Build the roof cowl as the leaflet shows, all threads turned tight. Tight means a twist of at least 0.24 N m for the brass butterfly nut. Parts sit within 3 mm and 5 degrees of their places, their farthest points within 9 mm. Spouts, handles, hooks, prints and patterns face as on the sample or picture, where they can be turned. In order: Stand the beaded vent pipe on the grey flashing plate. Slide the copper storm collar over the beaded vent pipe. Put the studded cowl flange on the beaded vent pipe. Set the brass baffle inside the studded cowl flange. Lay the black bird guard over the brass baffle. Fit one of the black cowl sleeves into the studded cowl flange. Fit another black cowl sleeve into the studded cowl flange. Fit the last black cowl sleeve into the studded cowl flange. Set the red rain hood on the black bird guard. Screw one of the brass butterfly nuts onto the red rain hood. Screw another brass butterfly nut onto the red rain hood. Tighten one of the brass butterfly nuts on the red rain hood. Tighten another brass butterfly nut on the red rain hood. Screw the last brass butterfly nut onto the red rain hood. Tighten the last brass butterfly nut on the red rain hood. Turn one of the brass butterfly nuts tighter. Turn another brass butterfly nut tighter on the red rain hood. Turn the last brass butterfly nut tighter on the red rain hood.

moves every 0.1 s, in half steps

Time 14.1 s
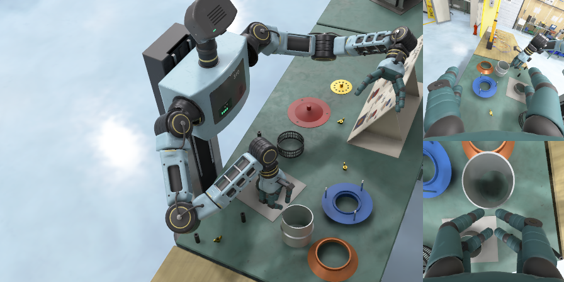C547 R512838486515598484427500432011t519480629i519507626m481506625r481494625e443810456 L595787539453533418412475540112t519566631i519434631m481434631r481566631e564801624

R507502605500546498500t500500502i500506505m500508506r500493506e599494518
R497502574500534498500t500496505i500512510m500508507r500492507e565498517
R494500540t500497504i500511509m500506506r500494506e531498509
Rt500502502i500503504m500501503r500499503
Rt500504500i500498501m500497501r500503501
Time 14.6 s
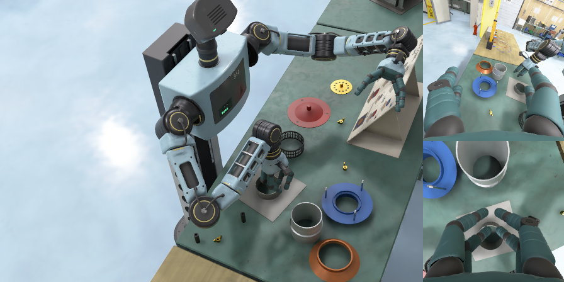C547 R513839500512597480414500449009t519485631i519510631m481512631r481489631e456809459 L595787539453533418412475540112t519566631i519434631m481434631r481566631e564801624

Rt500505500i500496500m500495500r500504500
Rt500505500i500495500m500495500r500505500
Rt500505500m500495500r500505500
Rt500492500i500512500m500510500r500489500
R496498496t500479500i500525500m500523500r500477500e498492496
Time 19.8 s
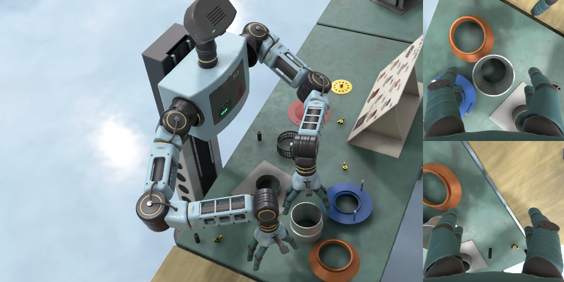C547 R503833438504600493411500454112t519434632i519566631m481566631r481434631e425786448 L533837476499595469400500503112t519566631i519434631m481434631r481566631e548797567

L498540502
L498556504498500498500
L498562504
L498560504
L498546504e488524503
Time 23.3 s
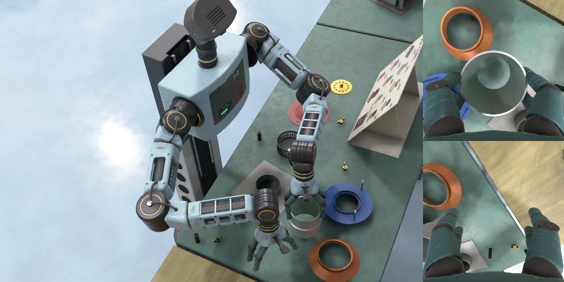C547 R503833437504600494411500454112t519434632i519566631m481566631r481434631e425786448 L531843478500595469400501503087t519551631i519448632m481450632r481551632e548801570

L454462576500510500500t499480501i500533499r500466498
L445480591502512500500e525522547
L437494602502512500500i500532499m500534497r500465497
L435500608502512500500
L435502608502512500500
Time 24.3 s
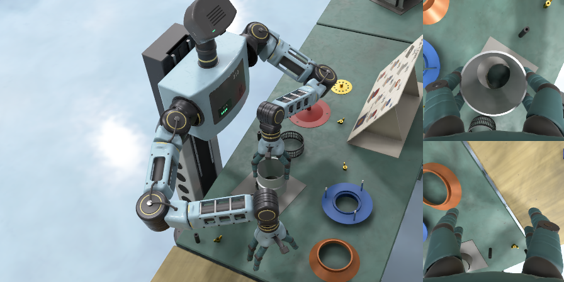C547 R503833438504600494411500454112t519434632i519566631m481566631r481434631e425786448 L507839517495595470402501519087t519551631i519448632m481450632r481551632e556809589

L478500534
L490500517
hold
hold
hold
L498498504502500500500t500471499i500545495m500546492r500453492
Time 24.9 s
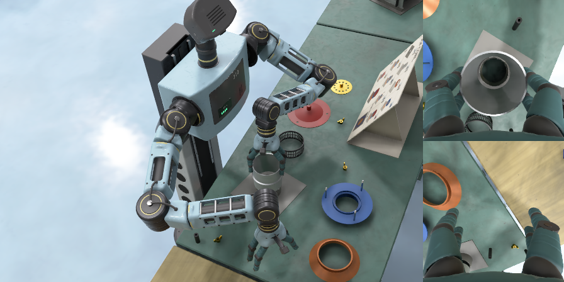C547 R503833437504600494411500454112t519434632i519566631m481566631r481434631e425786448 L504839521495596471402501521087t519551631i519448632m481450632r481551632e556810591

L498500502t500469498i500548493m500549490r500450490
L498504502t500468498i501549493m500550490r500449490
L498508502502500500500
L498510502
L498512502
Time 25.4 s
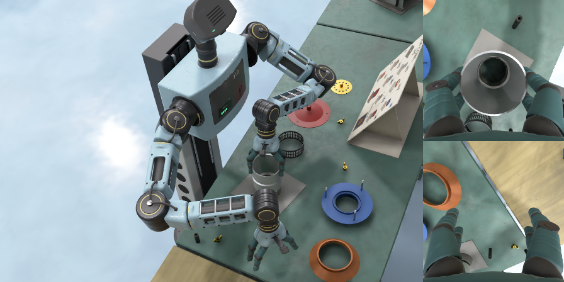C547 R503833437504600494411500454112t519434632i519566631m481566631r481434631e425786448 L504841521495596473402501521086t520551631i519448632m481450632r481550632e556810590

L500516502
L500522502
L500532504
L500538504
L500538504
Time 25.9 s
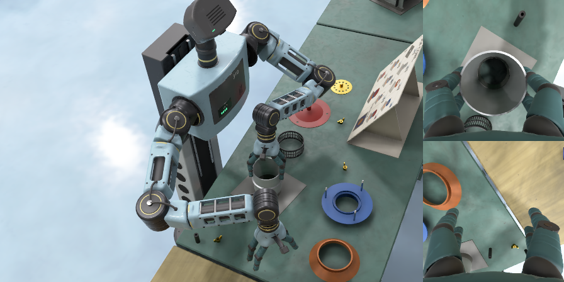C547 R503833438504600493411500454112t519434632i519566631m481566631r481434631e425786448 L504846520495596472402501521086t520550631i519448632m481450632r481550632e556811591

L500538504
L500534502
L500528504
L500522504
L500518504i501549493m501550490r501449490
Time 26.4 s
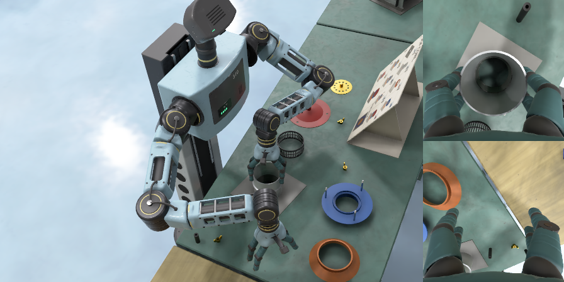C547 R503833438504600493411500454112t519434632i519566631m481566631r481434631e426786448 L504851520495596472402501521086t520550631i519448632m481450632r481550632e555813593

Li501549493m501550490r501449490
Li500550492r500450490
L500514504
L500510504
L500506504
L500504504
L500502504
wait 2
R510502505 L500504504t499476500i500538497m500538496r500462496
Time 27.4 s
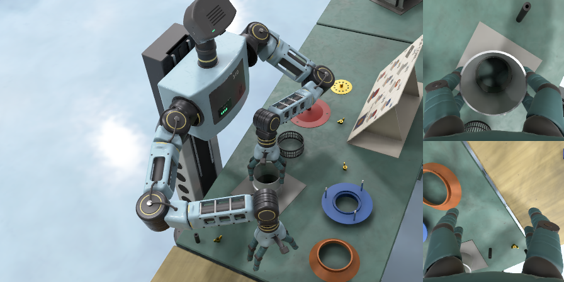C547 R503833437504600494411500454112t519434632i519566631m481566631r481434631e426786448 L504851520495596473402501522086t520550631i519448632m481450632r481550632e555813593

R525508509 Lt500492501i500513501m500513501r500487501
R551518515 Lt500501500i500499500m500499500r500501500
R574526522 L500502504t500503500i500497500m500497500r500503500
R598534528500500500500 L500498504t500505500i500496500m500496500r500505500
R615540532 L500490504t499515500i500488500m500486500r500515500
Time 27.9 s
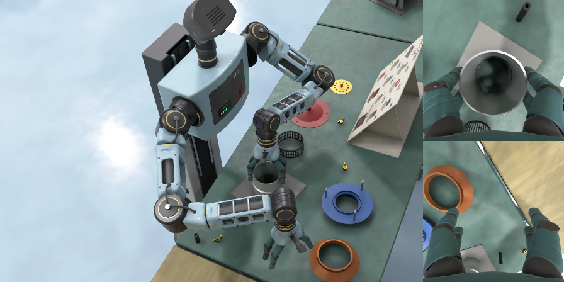C547 R517839441503600494411500454112t519434632i519566631m481566631r481434631e437790448 L504851520495596473402501521097t520556631i519442631m481445631r481555632e555813593

R623546535 L500476502t499515500i500488500r500513500
R627546535 L500462502t499508500i500492500m500491500
R621544534 L498448502i500499500m500498499r500502499e501490486
R611540533 L500442502t499492500i500507500m500506499r500494499
R592532527 L504442500t500487500i500513500m500512500r500488500
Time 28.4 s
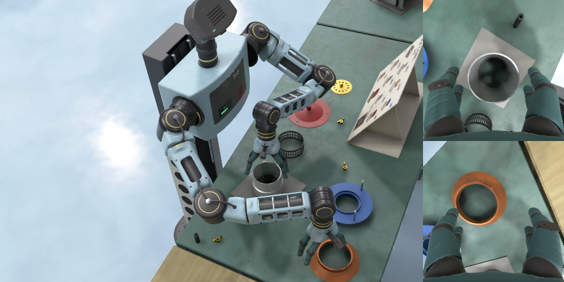C547 R543848447502600495411500454112t519434632i519566631m481566631r481434631e463795456 L504842520495596472402501521110t519563632i519437631m481437631r481563631e556811591

R568524521 L512450497502500500500m500511500r500488500
R541514512 L523460492t500489500i500511500m500511500r500489500
R519506508 L535474487504500498500t500489500i500511500m500511500r500489500
L546484483506500499500t500489500i500511500m500511500r500489500
L554492481508498497500t500489500i500511500m500511500r500489500
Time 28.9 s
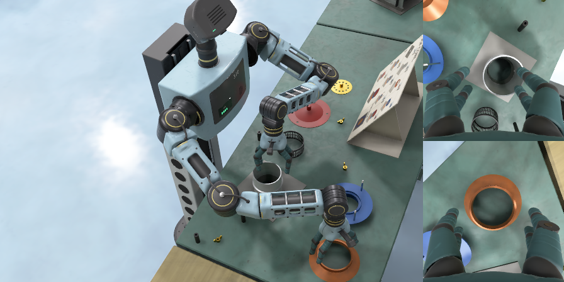C547 R550851449503600494411500454112t519434632i519566631m481566631r481434631e472795461 L511835518495597475402500521074t519544631i519454631m481454632r481545631e558807589

L558496480508498499500t500489500i500511500m500511500r500489500
L560498480506498499500t500489500i500511500m500511500r500489500
L561498478506500499500t500488500i500511500m500511500r500489500
R498498502 L561498478506500497500t500488500i500512500m500511500r500488500
L561498478506500497500t500487500i500512500m500512500r500488500e503488492
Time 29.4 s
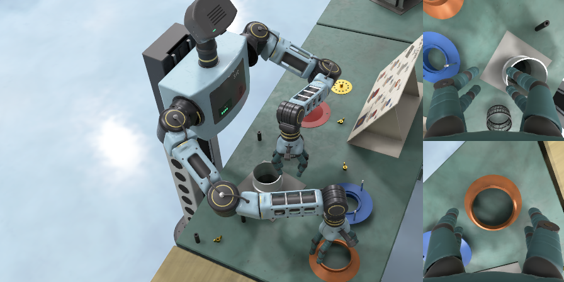C547 R550851449504600494411500454112t519434632i519566631m481566631r481434631e472795461 L524834513496598481402500521040t519526632i519470632m481470632r481529632e560803589

L558498480506498497500t500487499i500513499m500513499r500487499
L558498480506498497500t500494499i500513499m500513499r500487499
L560496480508498497500t500495500i500506500m500506500r500494500
L560496480508498499500i500505500m500505500r500495500
L560496480506500499500t500497499i500505498m500505498r500495498
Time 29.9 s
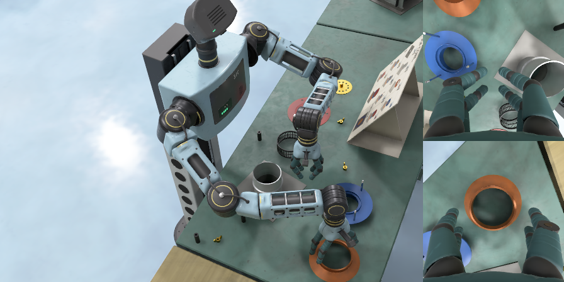C547 R550851449504600494411500454112t519434632i519566631m481566631r481434631e472795461 L537834508497599487402500520017t519516631i519483631m481483631r481517631e560799587

L559498478506500499500t500489495i500517493m500517493r500483493
L559498478506500497500t500499500i500501500m500501500r500499500
L559498478506498497500t500503502
L558498480506498497500
L558496480506500497500
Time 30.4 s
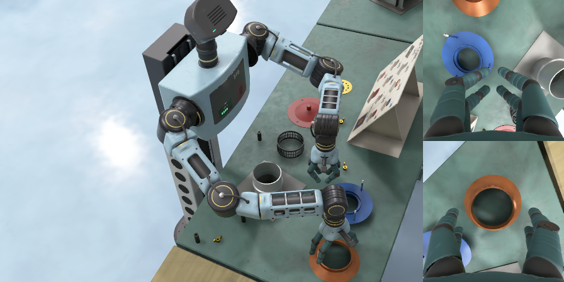C547 R550851449504600494411500454112t519434632i519566631m481566631r481434631e472795461 L550834503498600493402500519013t519515631i519486630m481486631r481514630e560795583

L560496480506500499500i500499501
L560496480506500499500
L558498480506498499500
L556498482506498497500
L550498483506500497500
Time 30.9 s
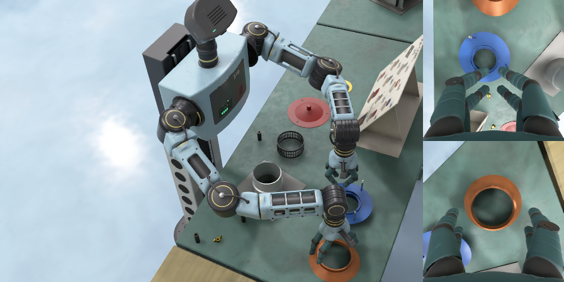C547 R550851449504600494411500454112t519434632i519566631m481566631r481434631e472795461 L563834499499600498402499519014t519515631i519485631m481485631r481514631e558790576

L540496486504500496500
L529498491
hold
L508498501
L502498502
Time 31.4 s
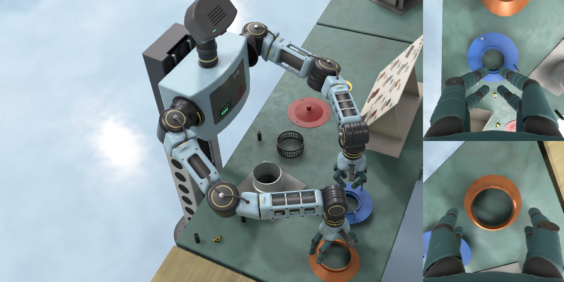C547 R550851449504600494411500454112t519434632i519566631m481566631r481434631e472795461 L568833497500600500402500519014t519515631i519485631m481485631r481514631e556787572

L500498502500500500500
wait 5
R500498504
hold
hold
hold
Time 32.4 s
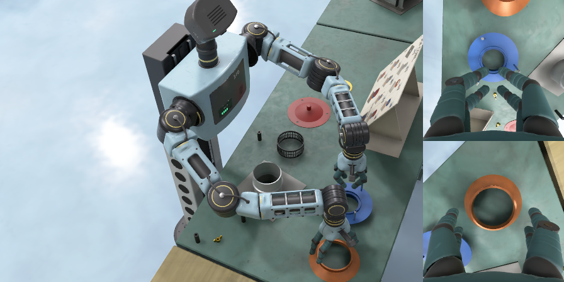C547 R550851450504600494411500454112t519434632i519566631m481566631r481434631e472795461 L568833497500600500402500519014t519515631i519485631m481485631r481514631e556787572

R498504502
R500512498
R500522496
R501528494
R500532496
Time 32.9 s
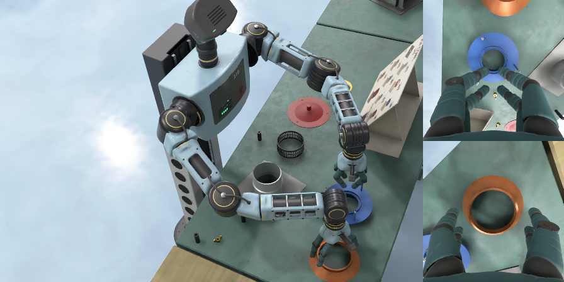C547 R551855448503600494411500454112t519434632i519566631m481566631r481434631e472796461 L568833497500600500402500519014t519515631i519485631m481485631r481514631e556787572

R498532498
R498530500
R500530502
R500524504
R500518504500500500500
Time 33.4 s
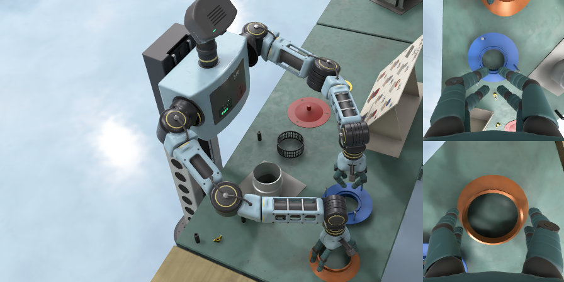C547 R551861448503600494411500454112t519434632i519566631m481566631r481434631e473799463 L568833497500600500402500519014t519515631i519485631m481485631r481514631e556787572

R498508502
hold
hold
Rt500505499i500495500m500495500r500505500
hold
Ri500495500r500505500
